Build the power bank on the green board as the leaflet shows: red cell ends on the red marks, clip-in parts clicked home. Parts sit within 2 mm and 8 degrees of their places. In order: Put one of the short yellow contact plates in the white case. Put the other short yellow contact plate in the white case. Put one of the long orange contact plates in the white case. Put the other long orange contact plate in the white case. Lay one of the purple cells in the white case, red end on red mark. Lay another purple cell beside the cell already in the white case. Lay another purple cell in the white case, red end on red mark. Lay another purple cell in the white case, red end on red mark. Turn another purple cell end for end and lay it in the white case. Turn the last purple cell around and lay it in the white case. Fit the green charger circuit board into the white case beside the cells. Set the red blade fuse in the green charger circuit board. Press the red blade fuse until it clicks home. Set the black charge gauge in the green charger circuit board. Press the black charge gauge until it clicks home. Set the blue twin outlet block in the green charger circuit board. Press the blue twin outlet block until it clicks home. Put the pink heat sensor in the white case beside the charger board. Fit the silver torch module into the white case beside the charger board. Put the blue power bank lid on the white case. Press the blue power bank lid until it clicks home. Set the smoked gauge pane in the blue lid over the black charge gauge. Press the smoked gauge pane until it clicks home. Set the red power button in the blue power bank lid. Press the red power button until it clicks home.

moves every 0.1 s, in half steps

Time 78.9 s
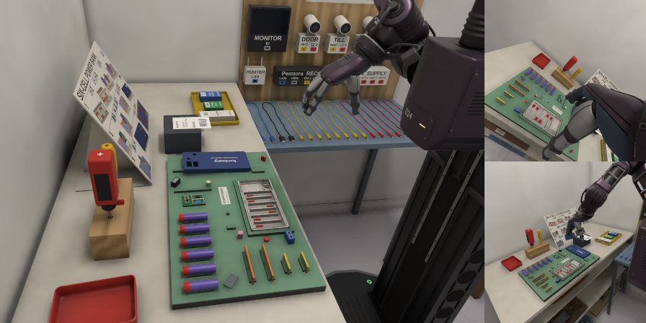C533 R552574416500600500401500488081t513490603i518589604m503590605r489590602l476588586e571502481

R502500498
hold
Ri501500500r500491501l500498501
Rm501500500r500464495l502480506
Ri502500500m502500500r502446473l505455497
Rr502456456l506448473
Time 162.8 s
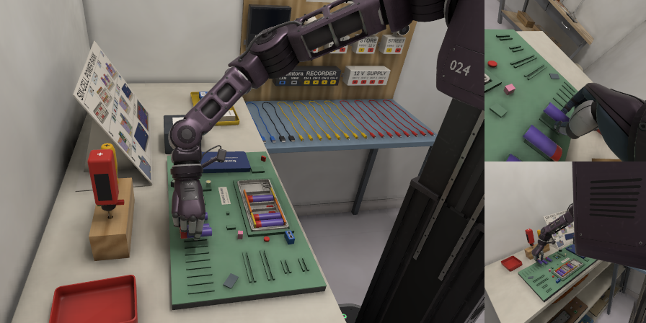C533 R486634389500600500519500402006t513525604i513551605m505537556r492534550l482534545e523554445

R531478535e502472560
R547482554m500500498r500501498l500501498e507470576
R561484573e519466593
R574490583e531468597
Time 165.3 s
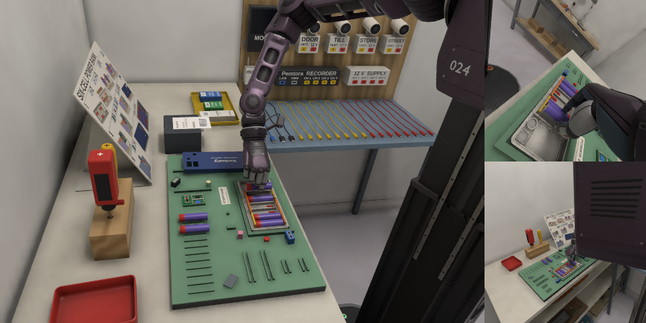C533 R521635432498600500518500402007t513525604i513551605m505538553r492535547l482535543e540539486

R500506496
R502504498
R504504498
R506504499502500498500
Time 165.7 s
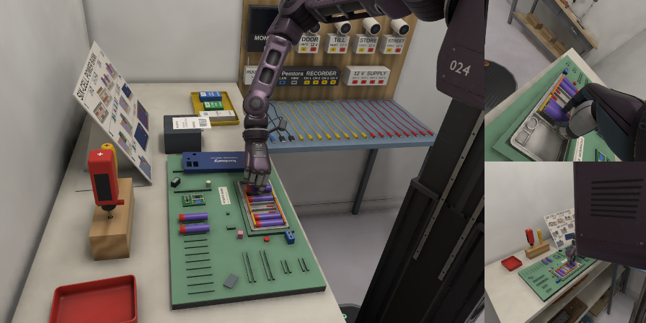C533 R521636432495600499517500401007t513525604i513551605m505538553r492535547l482535543e541540486

R504504500501500494500
R500504498503500490500
R498504496503500488500
R498504496
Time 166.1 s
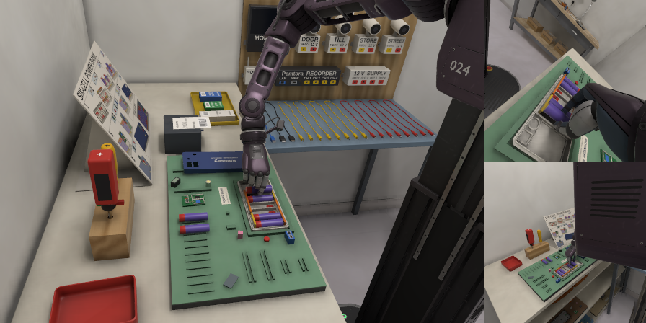C533 R521637432501600500517500401007t513525604i513551605m505538553r492535547l482535543e540541485

R500504498501500494500t502514496r499501500
R500502498500500498500
hold
hold
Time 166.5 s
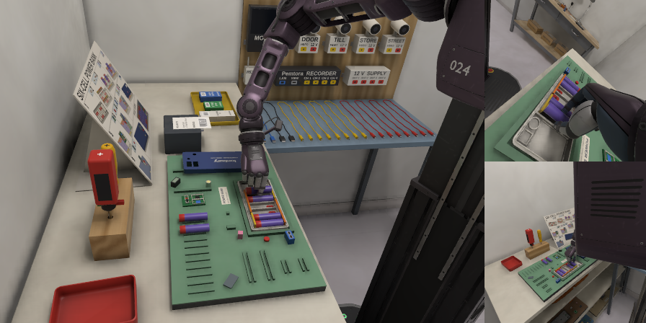C533 R521637432503600500517500401007t513525604i513551605m505538553r491536547l482535543e540542484

hold
R502496498t501507498i501494498
Rt500501500i500501500
R502496498t500498500i500502500
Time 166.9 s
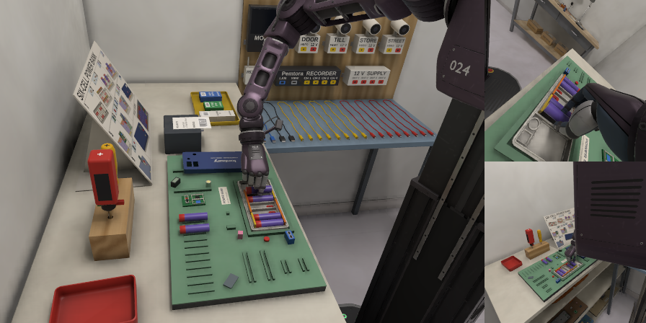C533 R521637432503600500517500401008t513525604i513552605m505538553r491536547l482535543e540541485

Rt500496500i500503500
hold
R500498498
R500496498t500500499i499503500
